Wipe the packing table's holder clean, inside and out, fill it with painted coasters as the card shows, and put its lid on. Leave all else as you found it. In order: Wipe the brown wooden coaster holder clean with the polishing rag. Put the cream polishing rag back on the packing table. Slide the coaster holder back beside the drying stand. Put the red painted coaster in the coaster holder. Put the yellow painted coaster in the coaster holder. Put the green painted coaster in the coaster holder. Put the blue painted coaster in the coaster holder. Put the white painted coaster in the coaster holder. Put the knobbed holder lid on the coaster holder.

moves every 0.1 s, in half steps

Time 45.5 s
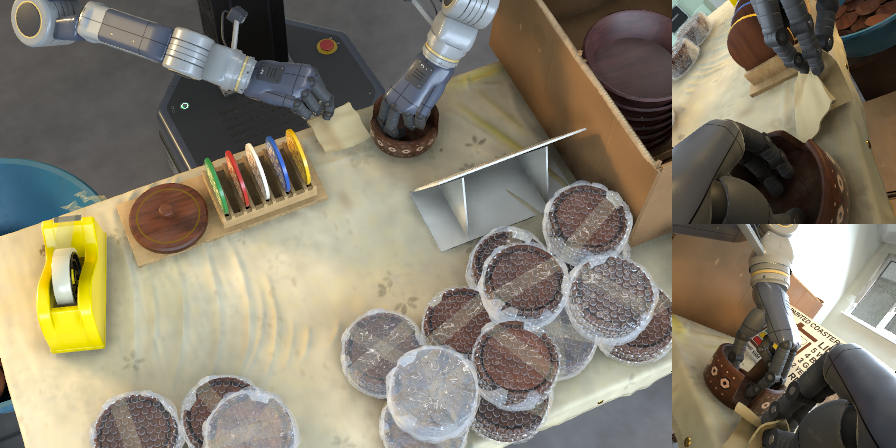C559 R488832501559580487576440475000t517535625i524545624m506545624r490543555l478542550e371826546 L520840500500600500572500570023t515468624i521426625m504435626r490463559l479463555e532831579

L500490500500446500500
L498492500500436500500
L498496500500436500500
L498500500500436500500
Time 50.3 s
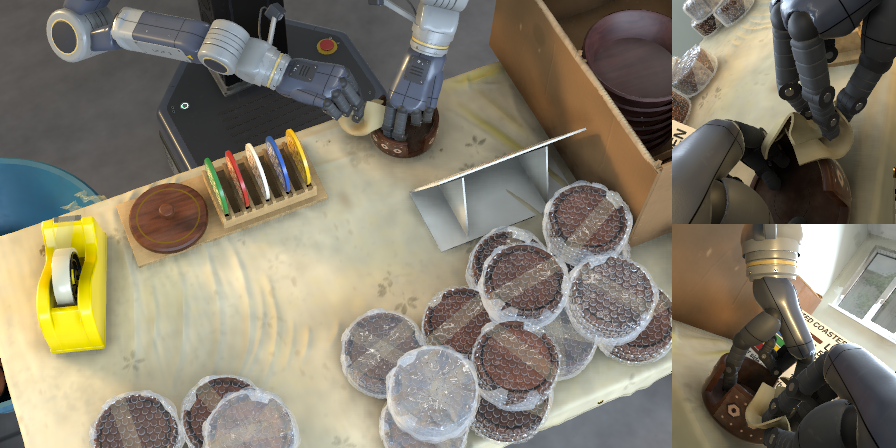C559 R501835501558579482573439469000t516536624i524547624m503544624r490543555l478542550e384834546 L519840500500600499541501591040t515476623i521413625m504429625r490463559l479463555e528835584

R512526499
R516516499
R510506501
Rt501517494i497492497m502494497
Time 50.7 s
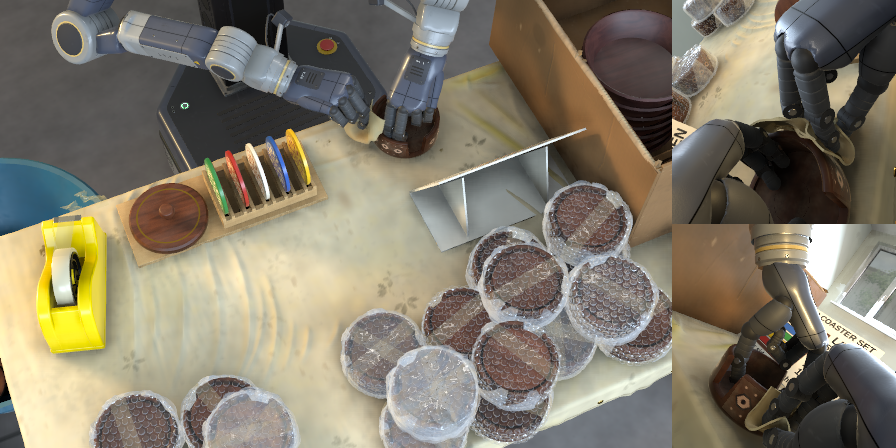C559 R503838501558580483574440469000t516536624i524546624m504544624r490543555l478542550e385835546 L519840500500600499541501591040t514476623i521413625m504429625r490463559l479463555e528835584

Rt501521492i496491496m501493496 Lt502508502m500496501
Rt501524490i496490495m500491494 Lt503511502i500496500m500494502
Rt501527488i496488494m497489493 Lt504514502i501495500m500491502
Rt501530486i495487493m497488492 Lt506516501i501494500m501490502
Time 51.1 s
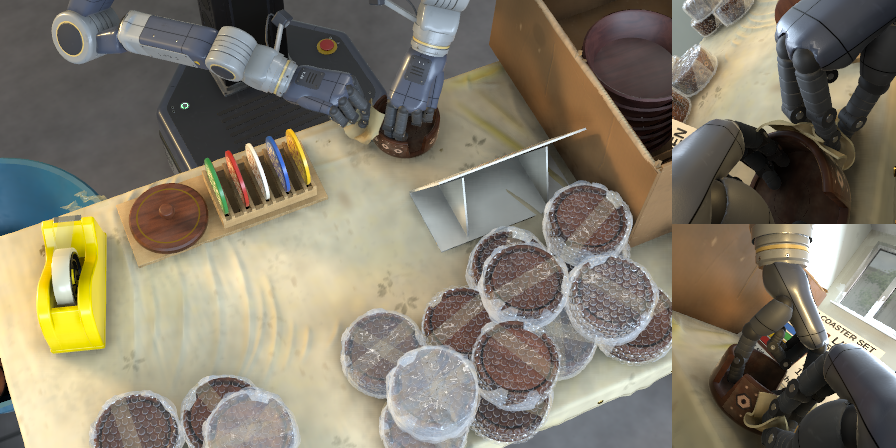C559 R503838501558580483574440469000t517536624i523546624m506544624r490543555l478542550e386835546 L519840500500600499541501591044t514479625i521412626m504427626r490463559l479463555e528835584

Rt502532485i494486493m498487492 Lt507517501m501489501
Rt502533484i495485492m498487491 Lt507518500
hold
Ri494486493 L494502503500494500500
R502500502 L492502503502464500500
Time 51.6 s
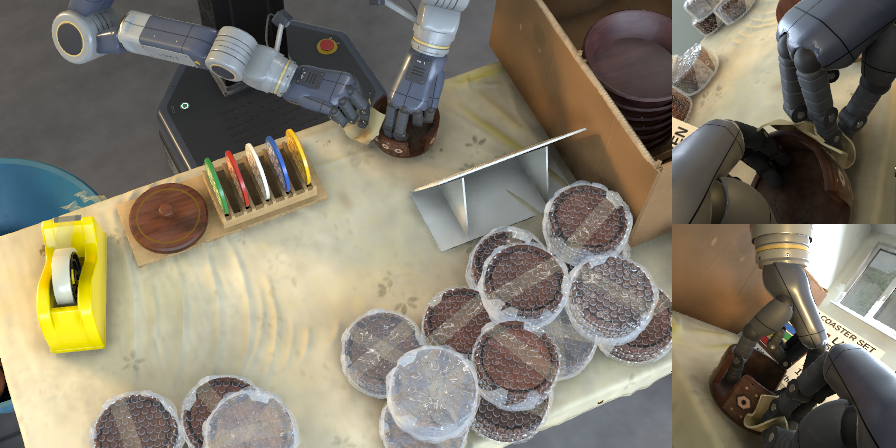C559 R503838501558580483574440469000t518536624i524546624m506544624r490543555l478542550e386835546 L520840500500600499540501592046t516480626i522411626m505428626r490463559l479463555e528835584

R502502504500502500500 L488502503502432500500
L488502501500420498500
L490502499500432498500
L494502499500490500500
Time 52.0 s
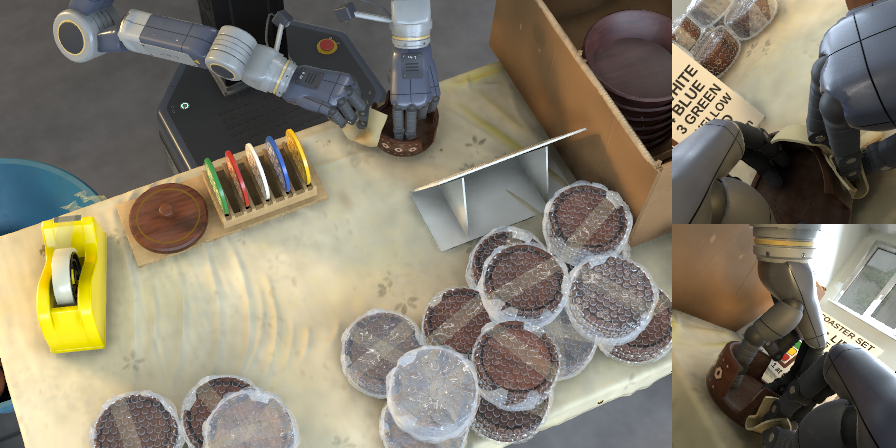C559 R503839500557580482573440468000t517536624i523546624m506544624r490543555l478542550e386836547 L518840500500600500491500600046t516481626i521412626m505428626r490463559l479463555e522838586

Ri495485493 L498504502500550500500
R504498502500498500500 L499504506502578500500
R504498498500496500500 L499504506502584500500
R502500496500494498500 L497504506500584500500t494500497i501501499m499498499
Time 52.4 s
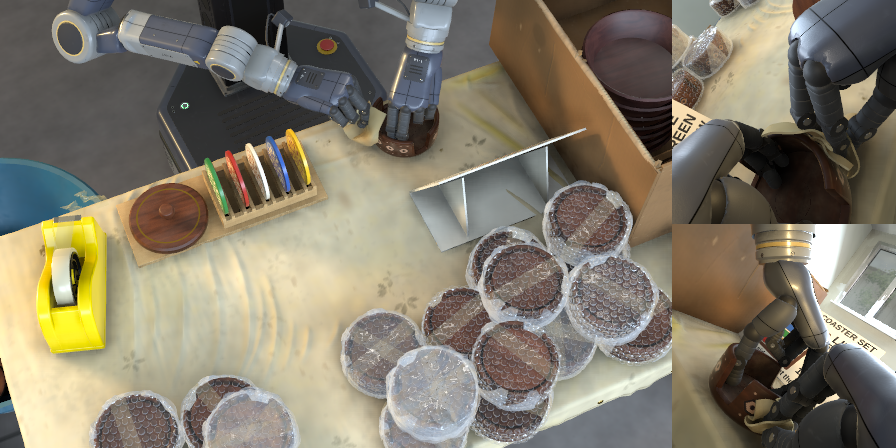C559 R503839501557580483574440469000t517535624i523546624m506543623r490543555l478542550e385835545 L519840500500600500536500593046t518480626i520411626m505427626r490463559l479463554e527835584

R500500498500492498500 L499504506500584500500t491500496i502500499m498498498
R500500498498492498500 L500502504500582500500t490501495m498497498
R502500496498492498500 L504502502500582500500t494505497i503495499m499495499
R500498498500492496500e480466458 L504502502500582500500t500513501i503492499m500494501
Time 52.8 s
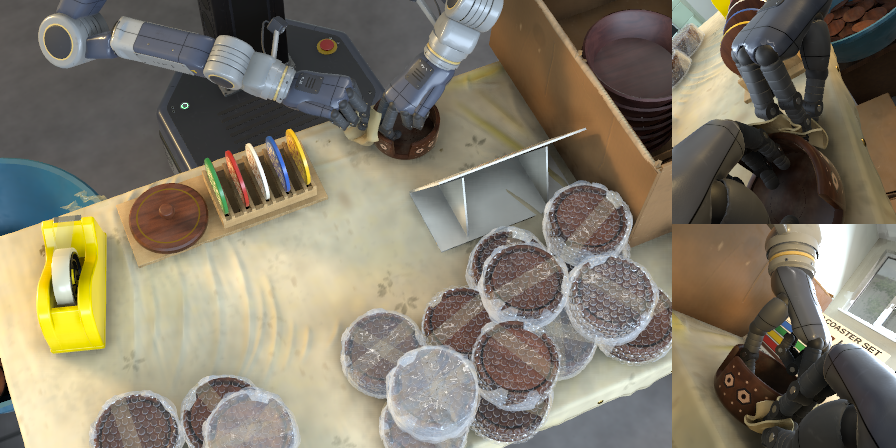C559 R503839500560579486575439474000t517536624i523546624m506543623r490543555l478542550e381830539 L520840501500600500583500556036t509472620i521416625m503427623r490463559l479463554e534829577

R500498498500492496500 L502500502500580498500t507525504i503488499m501493502
R500500498500492498500 L502500500500580498500
R502498496500494500500 L500502500502582500500t505508504i499495500m501498502
R502498498500496500500 L500502498500584500500t504511503i498493500m501496502
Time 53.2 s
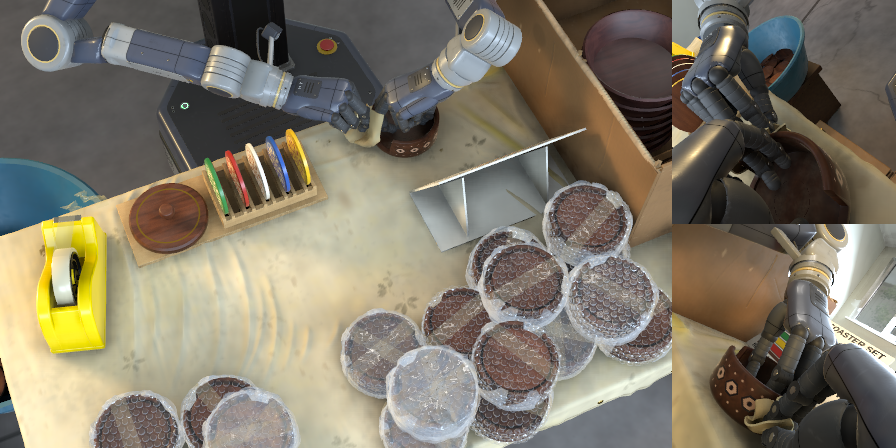C559 R503839499561578489575438478000t517535624i523546624m506543623r490543555l478542550e378823530 L521840500500600500600500501041t516478624i522415626m504429625r490463559l479463554e539817566

R500498498498496500500 L500502498500574500500t501512502i497491499m501493502e508434453
R502500502500498500500 L500502502500516498500t498512501i498490499m501491502
R502498504500502500500 L497502508500454498500t494511499i499491498m501490501
R503498508500504500500t502530486i496487493m498489493 L495502508500426500500t493509497i502493498m499491499
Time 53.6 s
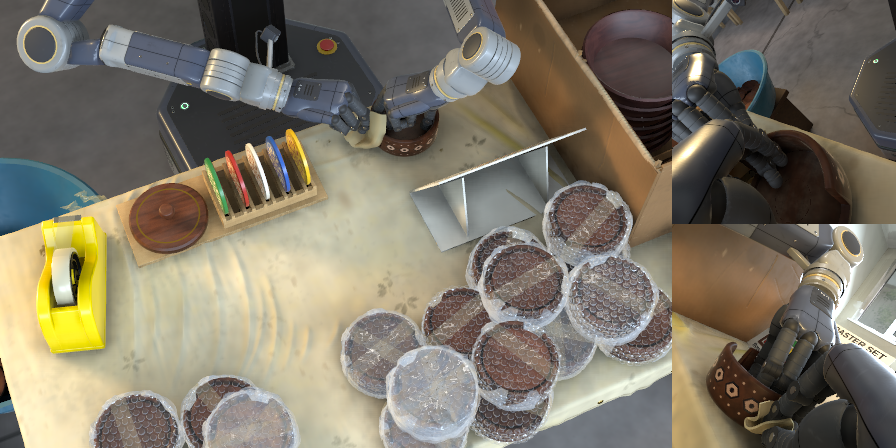C559 R503839498561578489575438478000t517536624i523546624m506543623r490543555l478542550e377821529 L521840500500600500599500487048t515481626i519410626m506426627r490463559l479463554e541814564

R503498510500506500500t502533484i495485492m498488492 L496502504500420500500e497558554
R503500508500506500500 L494502501500420498500
R503498508500506502500 L492502503500420498500
R503498508502508502500 L492500501500420500500
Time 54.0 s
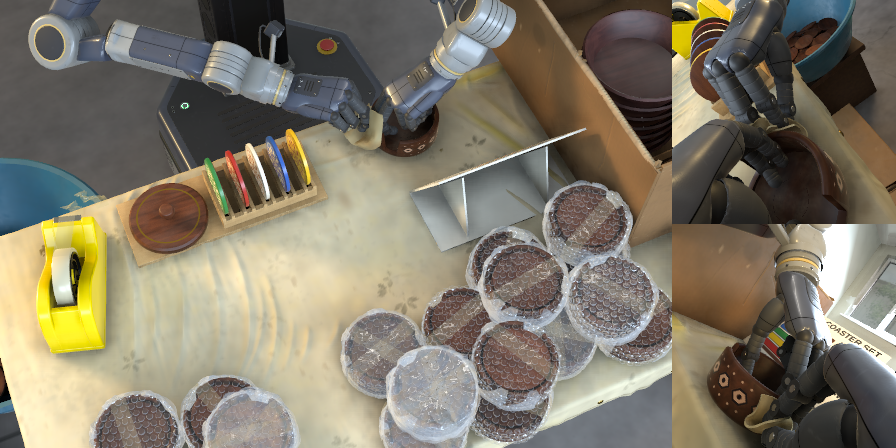C559 R503839499560579486575438475000t517536624i523546624m506543623r490543555l478542550e380828536 L520840501500600500590500544042t510476623i520412625m506427625r490463559l479463554e539826575

R503498510502508502500 L492502501500420500500t509508503i502500501m497499501
R503498508500506502500 L492502499500420498500t514511503i503499501m496498501
R503498508500506502500 L492502499500420498500t517514502i504499501m496497501
R503500508500506502500 L492502499502420500500t515513500i504497500m496493501
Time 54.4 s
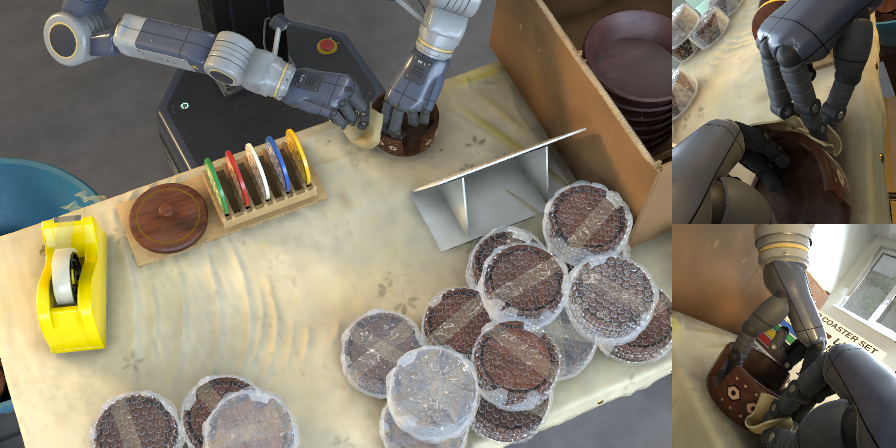C559 R503839500558580483574440470000t517536624i523546624m506543623r490543555l478542550e384833543 L519840501500600499550501586043t520480626i522414626m503430625r490463559l479463554e532834584

R503498508500504500500 L492502499502430500500t508512499i503495499m497489501
L494502499500484498500t500511498i501493498m499489501
R504498502500496500500 L498504502500544498500
R504500500500494500500 L502504502502574498500
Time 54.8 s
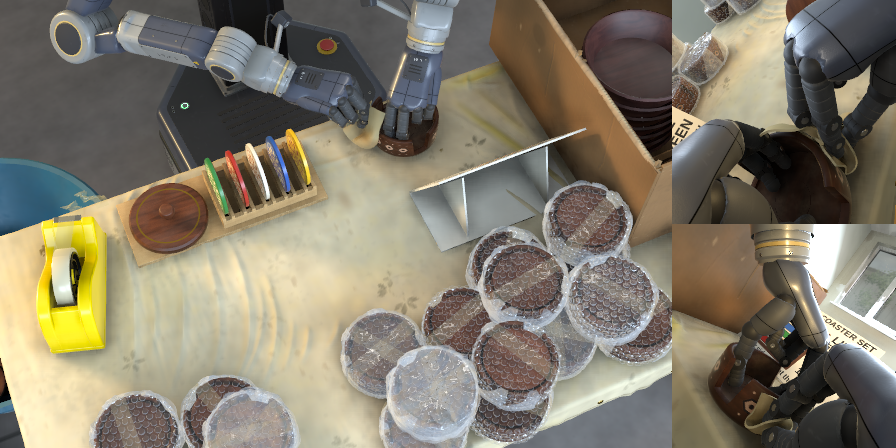C559 R503839501558580483574440470000t517536624i523546624m506543623r490543555l478542550e385834545 L519840501500600499539501592039t521476624i522415625m502429625r490463559l479463554e530835585

R502500496500494498500 L502502504502580500500t499507501i499496500m503497500
R500500496500492498500 L502502504502580500500t498512502i498493500m504495500
R500500498500492498500 L502502504500580500500t495517502i498491500m504494500
R500500498498492496500 L502502502500580500500t492520500i498490499m504492500
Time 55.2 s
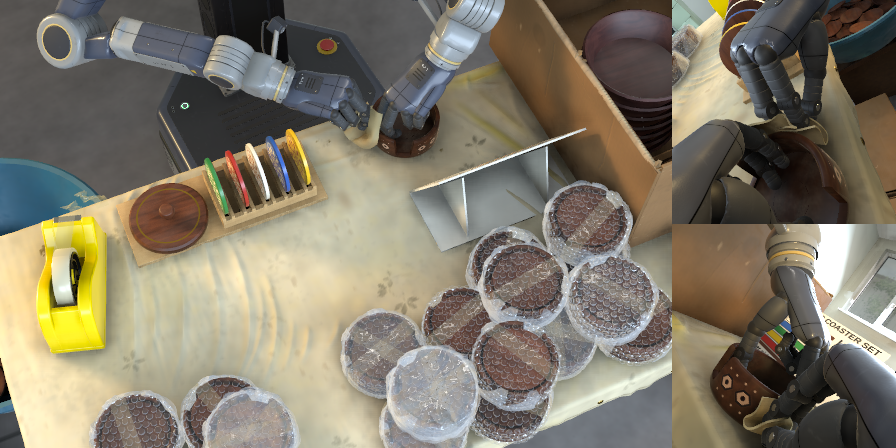C559 R503839500560579486575439473000t517536624i523546624m506543623r490543555l478542550e381830538 L520840501500600500583500556043t519478625i520412626m505429625r490463559l479463554e537828577

R502498498498492496500 L502502500500580500500t490520498i500490498m502489500
R500498496500492498500 L502502500500582500500t492517498i502493498m500488501
R500498496500494500500 L502502500500582498500
R502498498500494500500 L500502498500582498500
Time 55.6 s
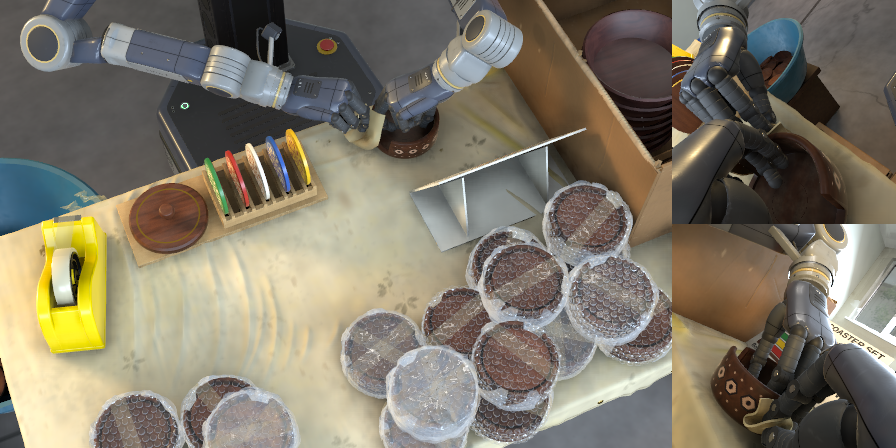C559 R503839499561578489575438478000t517536624i523546624m506543623r490543555l478542550e377822530 L521840500500600500600500500043t510478624i519414625m506428625r490463559l479463554e541816566

R500498500 L500502500500578500500
R492498501e487478485 L500502500500550500500t502502500i502497500m496498501
R482494502e481478492 L498502502t503503499i504495500m496496502
R463486507500502502500t501530486i495487493m498489493e467478509 Lt503505499i505493500m495496502
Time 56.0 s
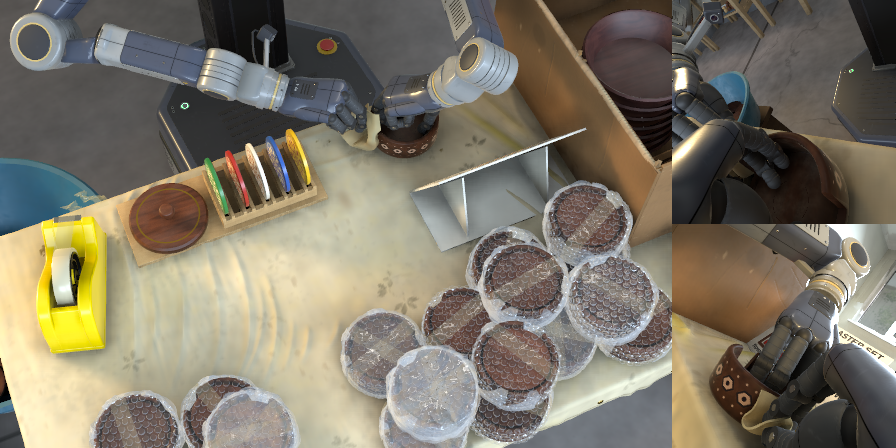C559 R501838499562578490575438479000t518536624i523546624m506543623r490543555l478542550e374818527 L521840500499600500593501464042t512477624i521413626m504427626r490463559l479463554e541807559

R447476509500504504500t500522491i497490496m499493496 Lt502508499i505493499m496496501
R441472511500506504500t499516494i498493497m499496497 Lt502512501i504493499m498496500
R445476509t499519493i496493497m499494497 Lt501517501i502492498m500495499
R467486507502502502500t500522491i495491496m500493496
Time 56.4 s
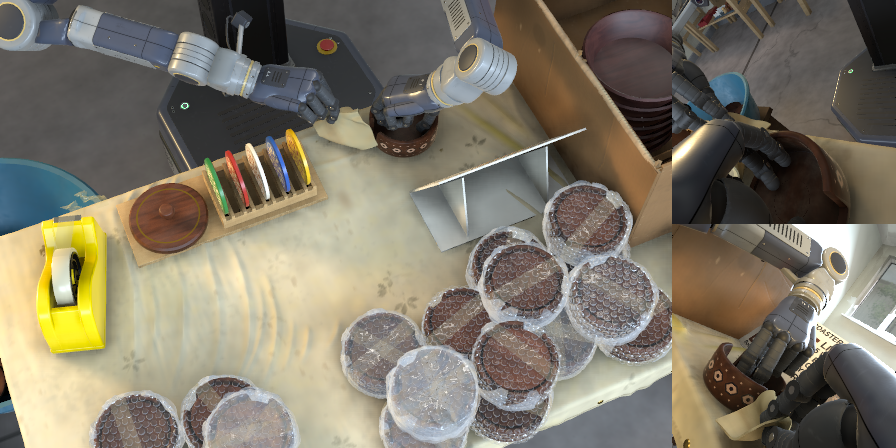C559 R489833500560579488576439476000t517536624i525546624m505544623r490543555l478542550e364812534 L521840500499600500593501464041t514476623i523413626m502428625r490463559l479463554e540807559

R490494503t500520492i495492496
Rt499517494i496494497m499495497 Lt501508502i497497500m503496501
Rt499516495m501496498 Lt501511503i495495500m504494501
Lt501515503i494494500m504492502
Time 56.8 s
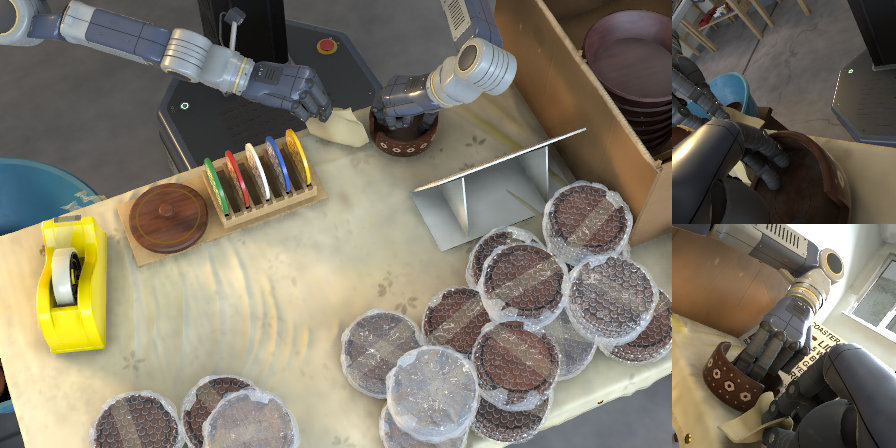C559 R488833500559580488576440475000t517536624i524546624m504543623r490543555l478542550e363811534 L521840500499600500593501464044t514479625i520412626m505428625r490463559l479463554e540807559

Ri497493497 Lt501515501m503492501
R502498502 Lt502513499i499497499m501491500
Lt502510497i502499499m499491500
R502498502
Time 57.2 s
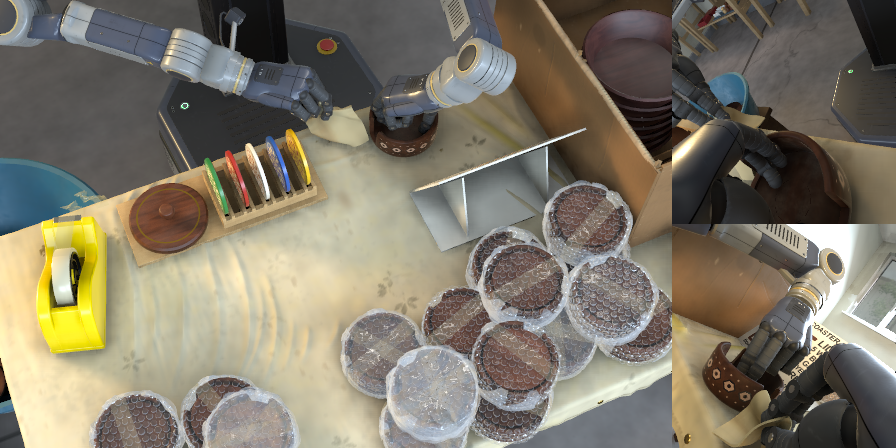C559 R488833500559580488576440475000t518536625i525546624m507545624r490543555l478542550e363812534 L521840500500600500593500464045t515479625i519412625m506427625r490463559l479463554e540807559

hold
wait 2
L502502502500496498500
L498502500500470498500
L494502497498440498500
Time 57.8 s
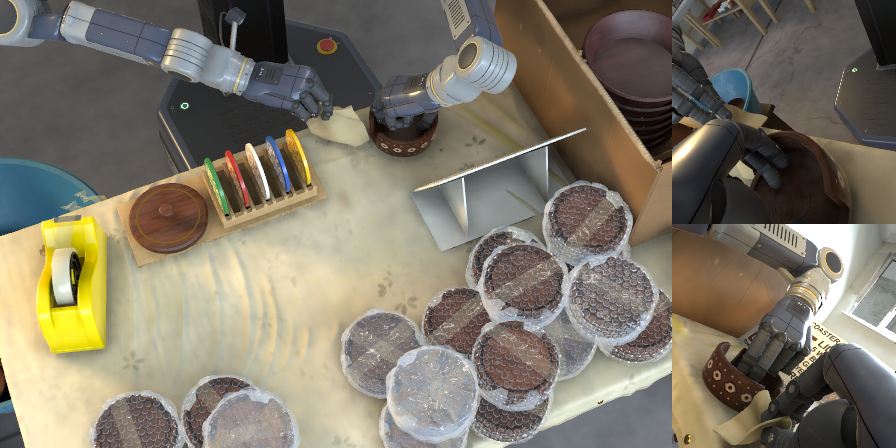C559 R488832500559580488576440475000t518536625i525546624m507545624r490543555l478542550e363812534 L520840500500600500596500472042t515476623i520412625m506427625r490463559l479463554e541809560

L492502497498426498500
L492504497500422500500
L492504495500422500500
L492502495500422498500
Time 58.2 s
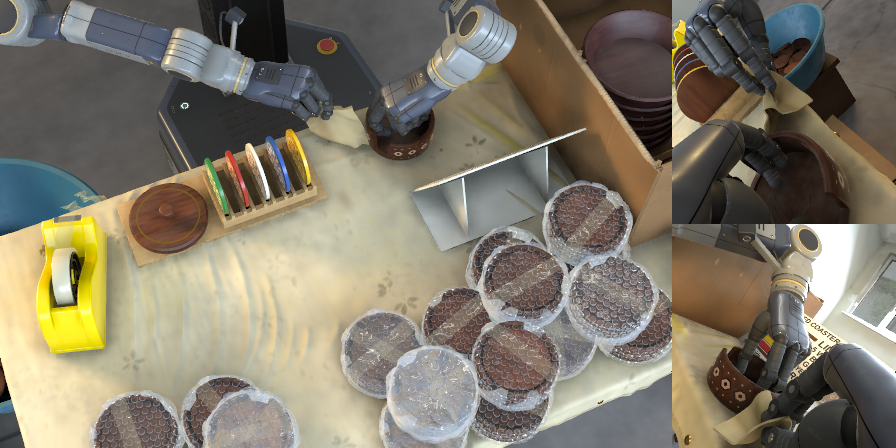C559 R488832500559580488576440476000t518536625i525546624m507545624r490543555l478542550e363812534 L518840499499600500597501526042t515476623i520412625m506427625r490463559l479463554e539821570

L492502495500422498500
L492504495500422500500
L492504495500422500500
L490504497500422498500
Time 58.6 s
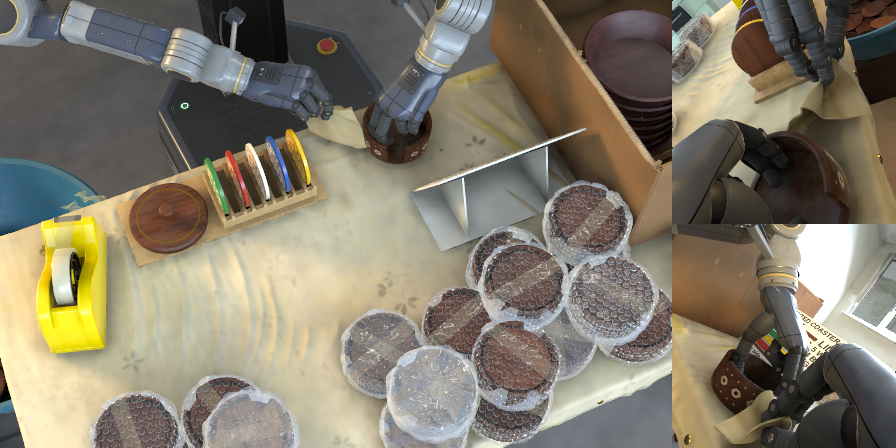C559 R488832500559580488576440476000t518536625i525546624m507545624r490543555l478542550e363812534 L516840497500600500567501574042t515476623i520412625m506427625r490463559l479463554e534830579

L490504497502422498500t502505502i502499500m498499500
L492504497502422500500t501509502i503499500m496498500
L492504497500424500500t500512503i504498501m496497501
L492502497500424500500t500514502m495495501
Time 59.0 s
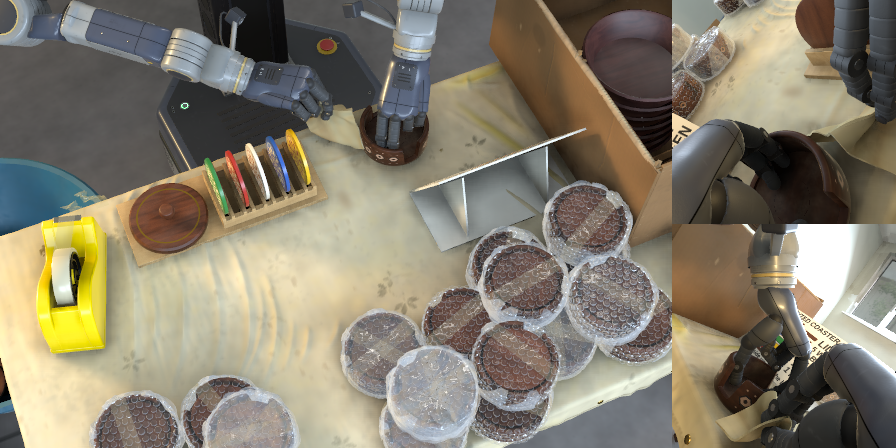C559 R488832500559580488576440476000t518536625i525546624m507545624r490543555l478542550e363812534 L514840496500600500518500598043t515479625i522413626m503428625r490463559l479463554e527835583

L492502497500422500500t500515501i502497500m496493501
L492502497500428500500t501514499i500497499m498492500e481498486
L494502499500454498500
hold
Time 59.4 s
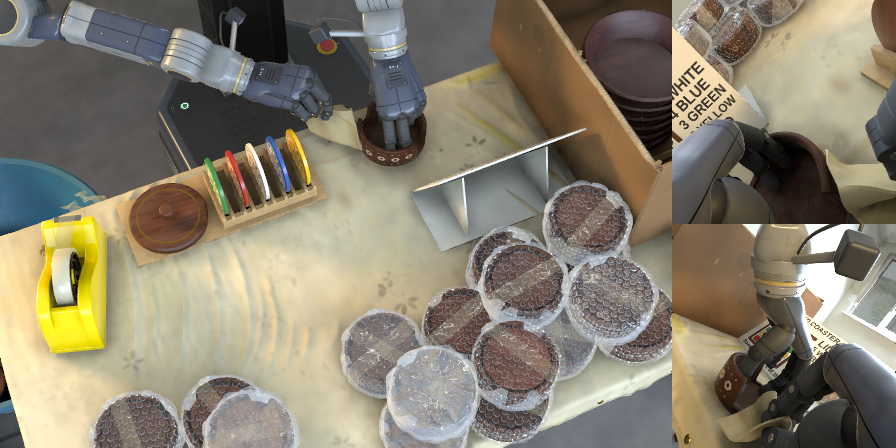C559 R488833500559580488576440475000t518536625i525546624m507545624r490543555l478542550e363812534 L512840496500600500471500596044t513480626i522414626m502429625r490463559l479463554e523835581

hold
L502502500500498500500
hold
Lt502485498i499513499m503507501
Lt504478496
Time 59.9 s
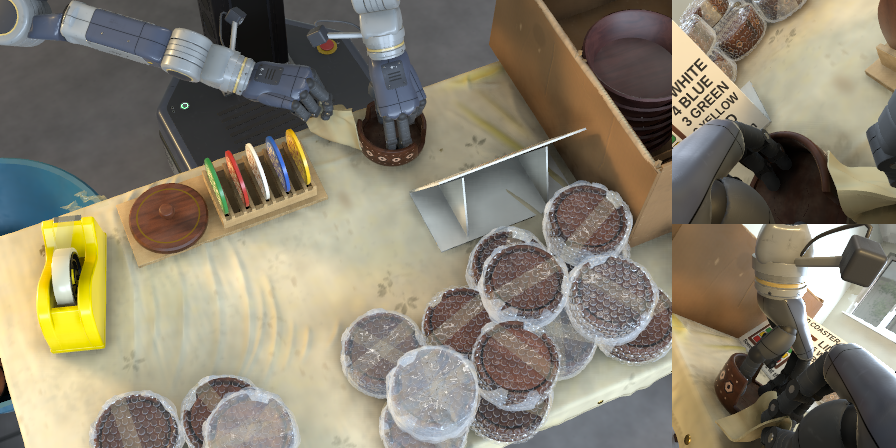C559 R488832500559580488576440475000t518536625i525546624m507545624r490543555l478542550e363812534 L513840496500600500470500595034t515474625i522421625m504430626r490463559l479463554e523835581

Lt504474495
L500498502t501495499
Lt498508502m501502501
Lt498512502m501502500
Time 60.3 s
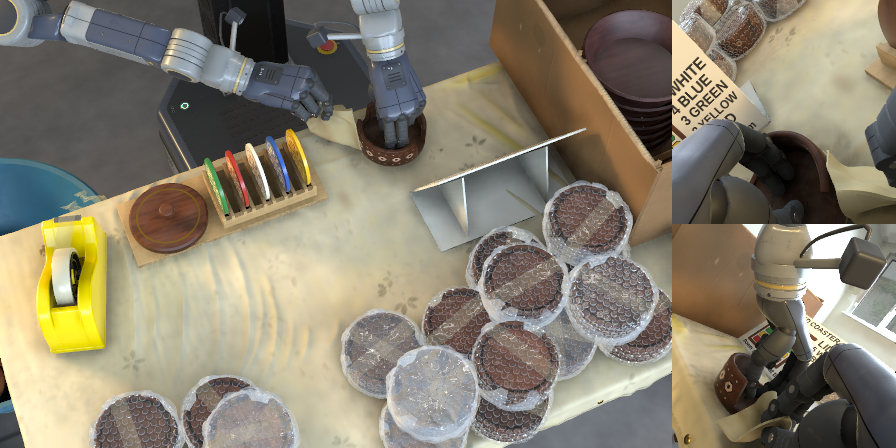C559 R488832500559580488576440475000t518536625i525546624m507545624r490543555l478542550e363812534 L512840496500600500470500595018t516465623i521427625m505436626r490463559l479463554e523835581

Lt498508501i500501500m501502500
Lt499504501m500503500
hold
hold
hold
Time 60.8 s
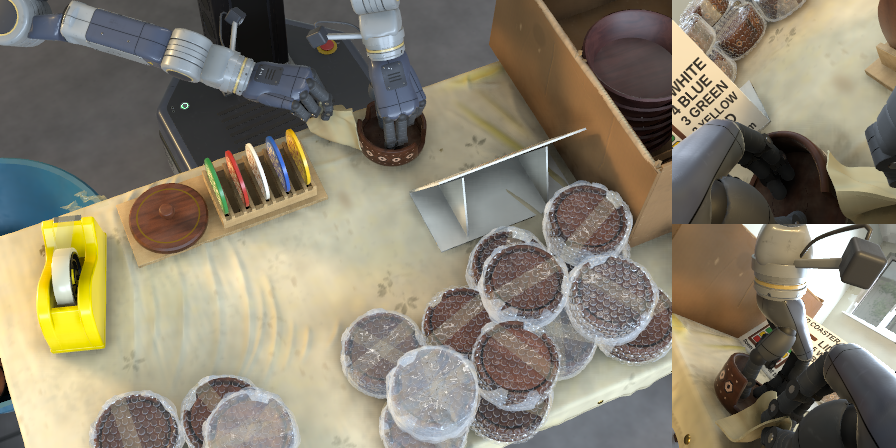C559 R488832500559580488576440475000t518536625i525546624m507545624r490543555l478542550e363812534 L512840496500600500470500595022t515471625i521428625m506439626r490463559l479463554e523835581

hold
L502474502500500504500
L502448502497498510500
L504438504490496521500
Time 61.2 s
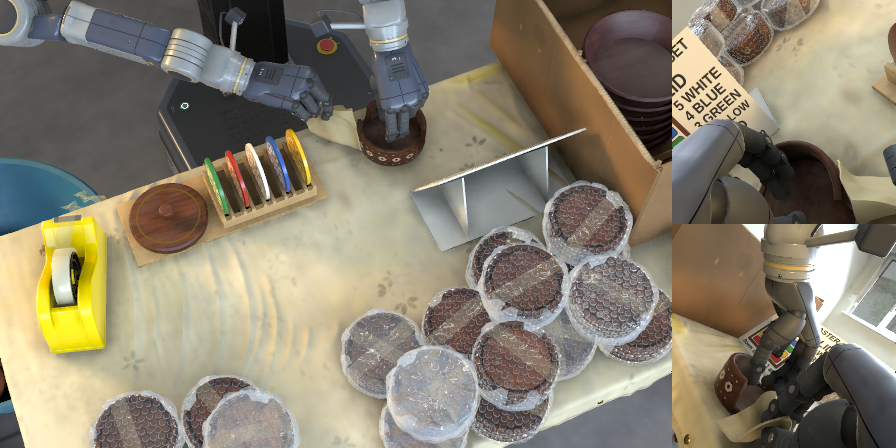C559 R488833500559580488576440475000t518536625i525546624m507545624r490543555l478542550e363812534 L512833495495600498469500595022t515471625i521428625m506439626r490463559l479463554e524833579

L506444505487496531500
R502498502 L506466505492498521500
L502488502497498508500
L500498502
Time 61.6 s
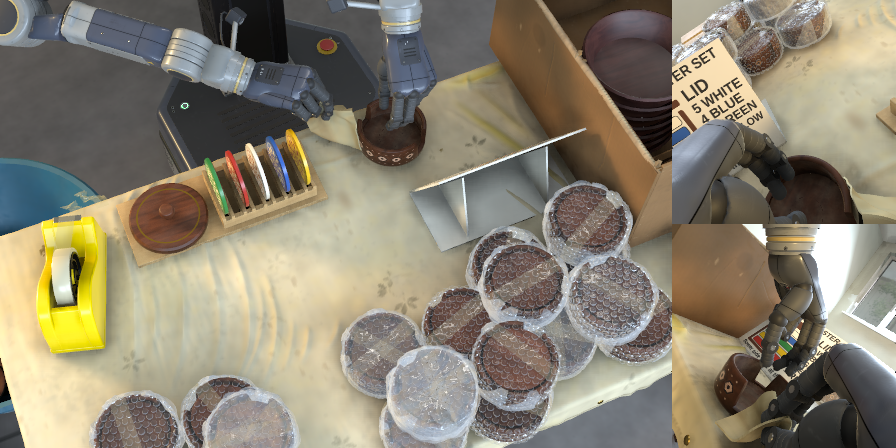C559 R488832500559580488576440475000t518536625i525546624m507545624r490543555l478542550e363812534 L513827496482598493467501594022t515471625i521428625m506439626r490463559l479463554e524833578

hold
Lt500501500i500499500
Lt500508501i500490500m501495501r500500501
Lt500529501i500474498m501476501r500500514l501501504
Lt500548493i500458490m500452494r498481546l500497530
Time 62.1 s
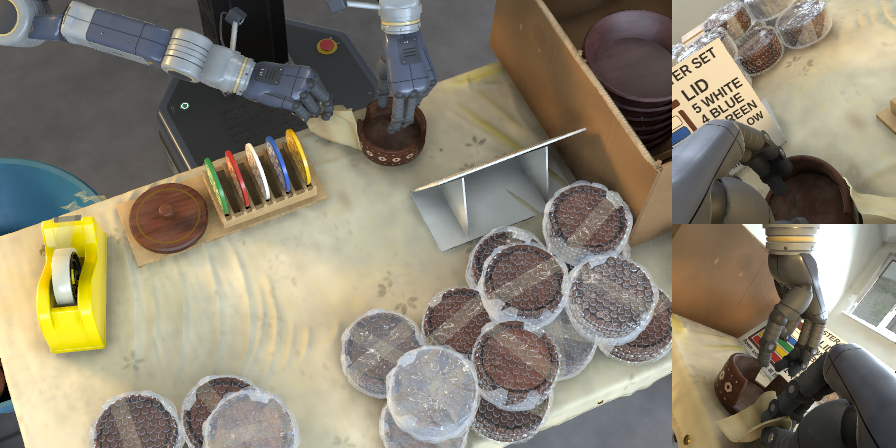C559 R488832500559580488576440475000t518536625i525546624m507545624r490543555l478542550e363812534 L513827496483598493467501594043t515482626i521416625m506431628r490464563l479463556e524833578

Lt499550485i500456483m498444484r495435553l495463550
Lt499534484m497456481r497410527l490420529
Lt500519487i500485491r500432500l490419496
Lr502470490l496455482
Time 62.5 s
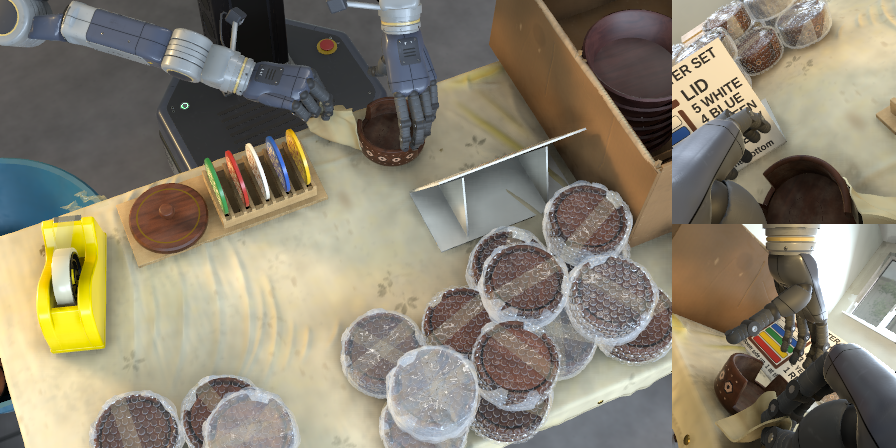C559 R488832500559580488576440475000t518536625i525546624m507545624r490543555l478542550e363812534 L513827496483598493467501594096t514533610i521372608m504371610r487380611l470391598e524833578

Lt501504496r501489494l500487489
L500500502498500504500t501497502i500504504m500505504r500501503l502500501
L504508502492498519500t500488509i500512510m500512510r500505505l502504504
L508516503485496537500t500492507i500504502m500502501r500505504l501502502
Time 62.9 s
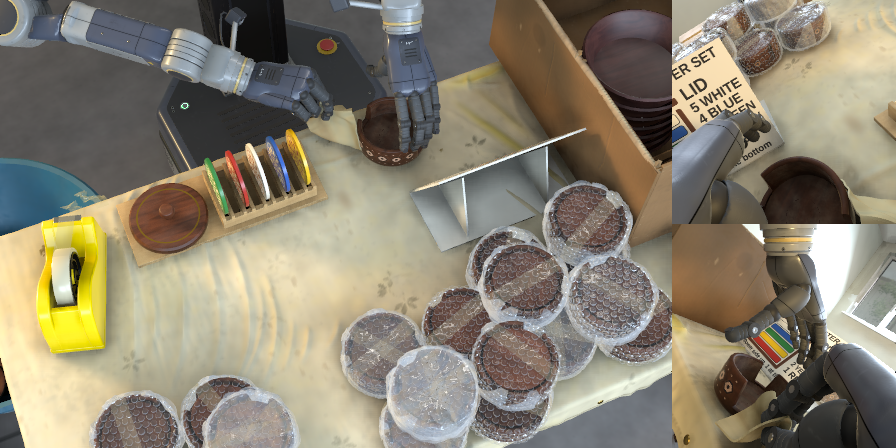C559 R488832500559580488576440475000t518536625i525546624m507545624r490543555l478542550e363812534 L512828495477597490466501594096t515532611i521375612m504375613r488375610l471381590e524834580

L510518503482494546500t500501500i500504502m500502501r500504502l501501501
L508518503481492548500t500500499i500504502m500504503r500505503l501502503
L508522503479492548500t500499500i500503503m500504504r500504503
L508526503479494548500t500497502i500503503m500504504
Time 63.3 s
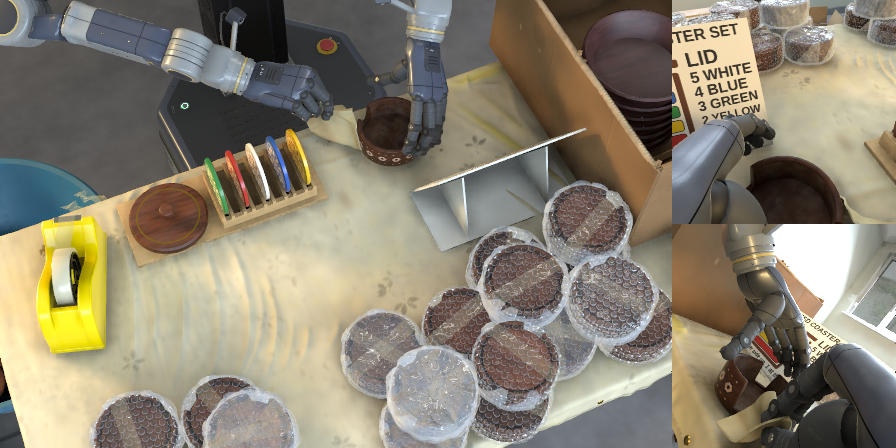C559 R488832500559580488576440475000t518536625i525546624m507545624r490543555l478542550e363812534 L513832495446580476461501592096t515529613i521381615m504379616r488381614l472384593e520840592

L508528505482494546500
L506526505482492545500t500498501m500502501
L504516502489494527500t500497501i500503501m500503500
L502506502495498510500t500488505i500508503m500505501
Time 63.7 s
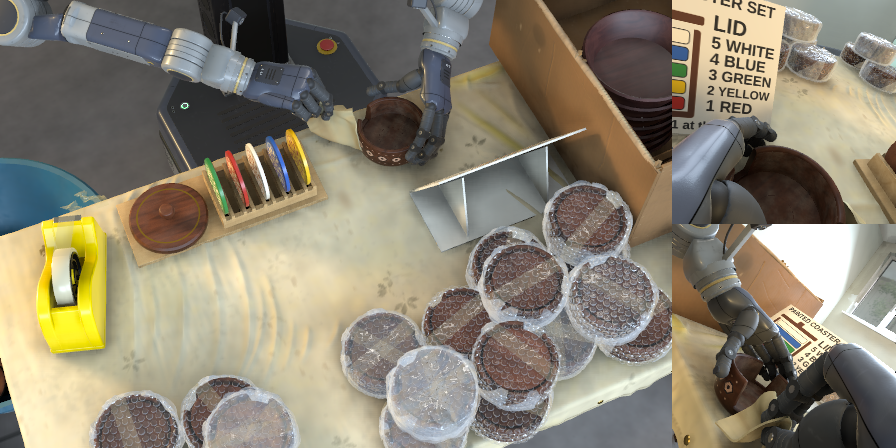C559 R488832500559580488576440476000t518536625i525546624m507545624r490543555l478542550e363812534 L514836495427558465457500590096t515525615i521383617m504382618r488381614l473386595e516843602

Lt500499501i500499500m500499500
hold
R504498502498500502500 Lt500503499i500500501m500502502r500504503l499504503
R519488494493504507500 L500500502500502500500t500491506i500511507m500512507r500512507l499511508
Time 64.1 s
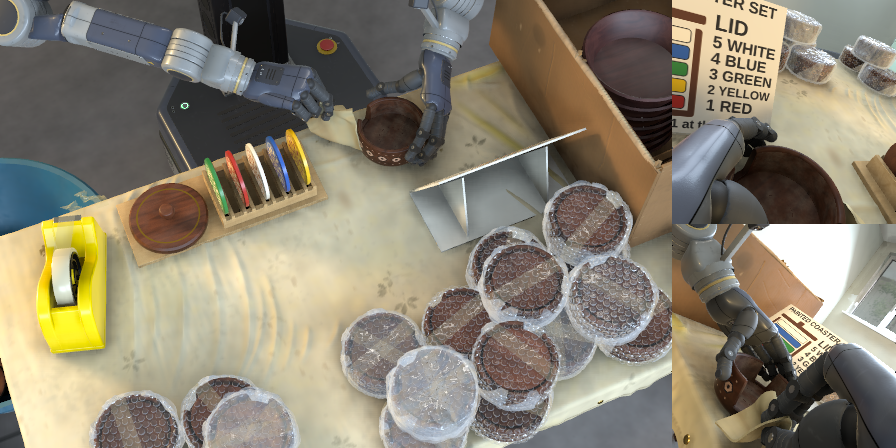C559 R488832500559580488576440476000t518536625i525546624m507545624r490543555l478542550e364812534 L513837495426557464457500590096t515523617i521383618m504383619r488382615l472387596e516844603

R534478481487512515500 L500502502500504500500t500489506i500513507m500512506r500512507l500511508
R541474472484516521500 L502504502500504500500i500510504m500512504r500512504
R543474466482518524500t499519492i496492496m498493496 Lt499492502i499506502m500500499r500505501l500501501
R548472464479520526500t500522491i495490496m498492495l500500501 Lt498478505i498511503m500503500r500503501
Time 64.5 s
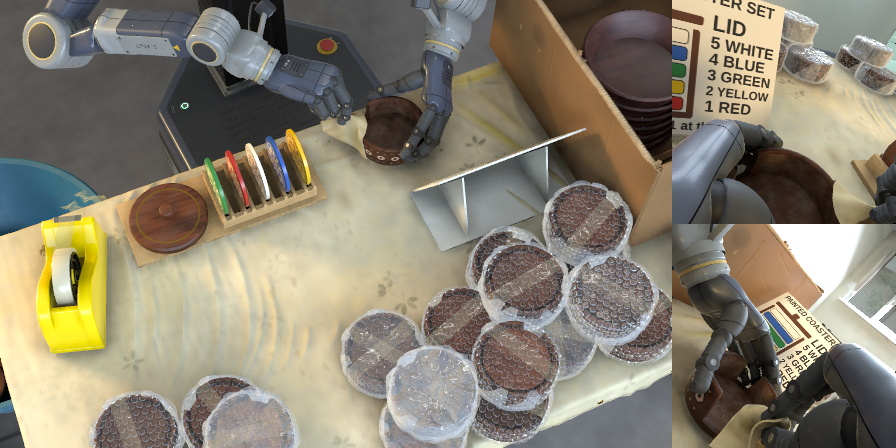C559 R496828494545585474582449474000t518536625i525546624m507545624r490543555l478542550e381825531 L514837495425557465459501591096t516518621i522391623m504392624r488395621l472398604e516843602

R550470464479522526500t500525489i495489495m498490494 Lt498465505i498517504m500506500r500505501
R551468467479520526500t501528487i494487494m498489493 Lt499462504i498520505m500510501r500507502
R553468465477518526500t501531485i494486493m499488492
R553468465477518526500t502532484m498487492 Lt499465503m501511502r501508502
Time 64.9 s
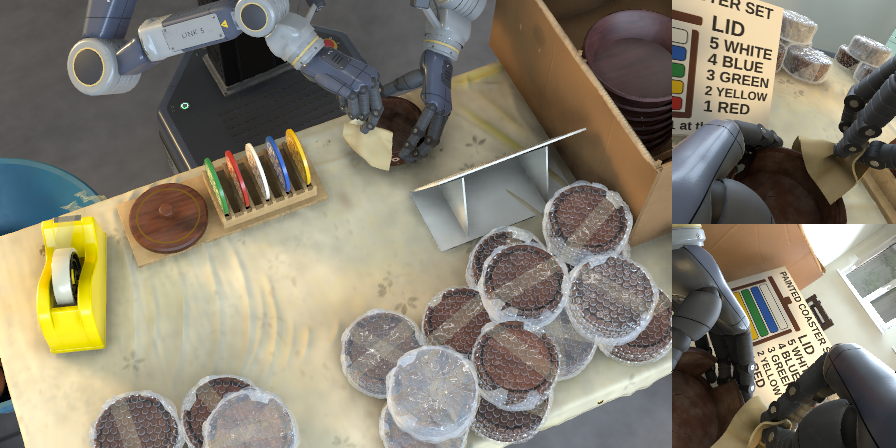C559 R506822485522587456587462468000t518537624i524546624m506544624r490543555l478542551e401821515 L513836495425557465459501591096t516512622i523391622m503391623r487393621l472399604e516843602

R553468465478520524500t502532484i494486493 Lt498466503i497521505
R543474472482516520500i494485492 Lt498467503i497522505r501506502
R521486488
R504494498496502502500t501530486i495485493m498488493
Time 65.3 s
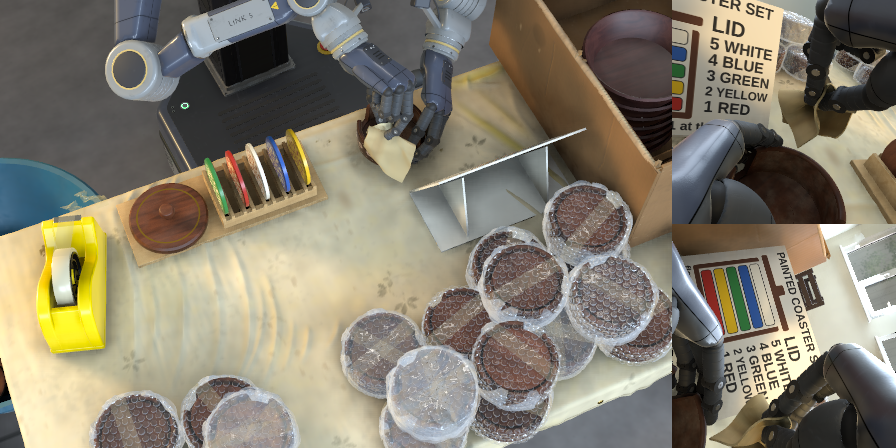C559 R514817479505583445588470463000t518537624i525547625m506544624r490543555l478542551e417812506 L514836495425557465459501591096t517512623i524390622m503389623r487391621l472399604e516843602

Rt499522491i495489495m499492495l500500499 Lt497468503m502514502r502509502
Rt499515495i497492497m499495498
hold
Rl501500500
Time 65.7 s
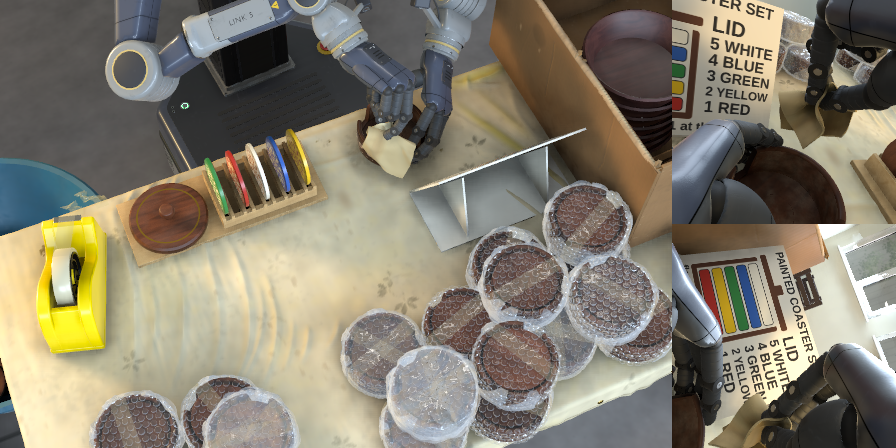C559 R514816479505583444588469463000t518536624i525547625m505543624r490543555l477542550e417812506 L514836495425557465459501591096t517511623i524390622m504389623r488392621l472399604e516843602

Rm500496497 Lt496469503i495523506
hold
R500504502
R502518504e494504501 L498506502
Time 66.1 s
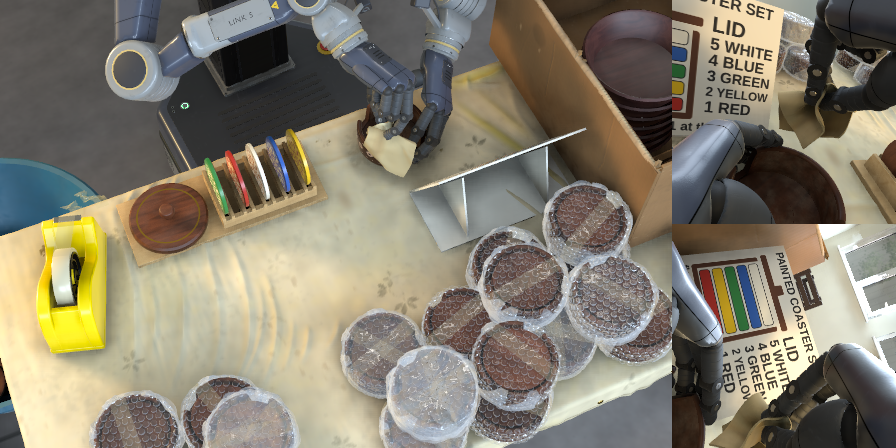C559 R514817479505583444588469463000t518537624i525547625m505544624r490543555l478542550e417813506 L514836495425557465459501591096t516511623i524389622m504389623r488392621l472399604e516843602

R503534508500498500500
R503538516
R501538528
R503536536l500500501 Lt500460504i497527507m500517503r500505501l500502501
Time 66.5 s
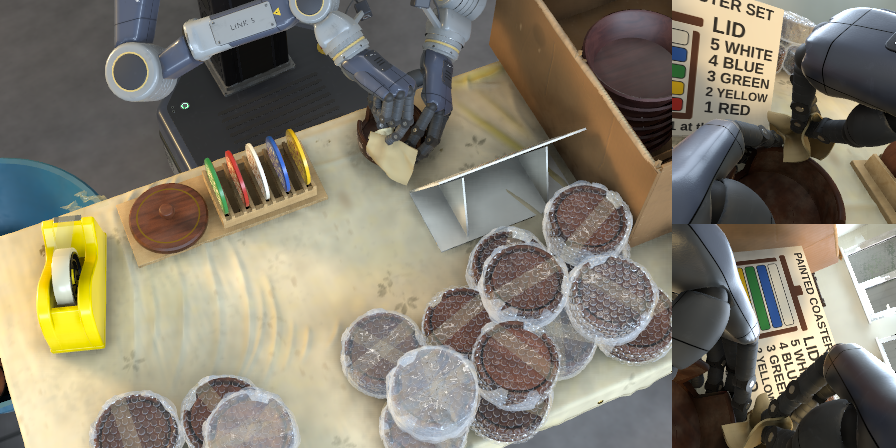C559 R514825482506583444588469463000t518537624i525547625m505544624r490543555l478542550e416816509 L514836495425557465459501591096t516511623i524389622m504389623r488392621l472399604e516844602

R502536540
R503536534
R502538524
R501542510e493514513 Lt499461503i494517503m502519502r501505501l500501501
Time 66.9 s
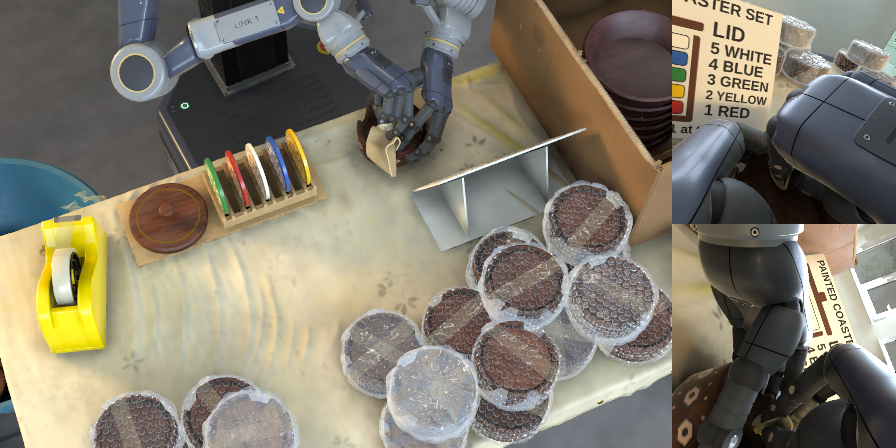C559 R515833490506583444588469464000t518537624i525547625m505544624r490543555l478542551e416822513 L514835495426556464459503591096t517510624i527401626m502388624r487390620l472402606e516844602

R498538498
R497526484t499517493m500495497
R498522476t499520492i495491496m500493496
R498518478t500523490i495489495m499492495
